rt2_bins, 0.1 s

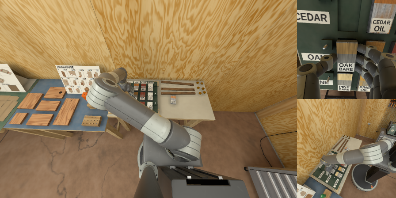R 529 372 59, 0 0 -100, -2 -100 0, 45, tips 0 -35 176, 30 33 178, 0 33 178, -30 34 178. Base. Camera 7 158 879, 50 1 -87, 1 -100 0

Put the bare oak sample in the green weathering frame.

0 128 128 126 128 128 126 205 128 128 128 128 128 128 128 128 128 128 128 128 128 128 128
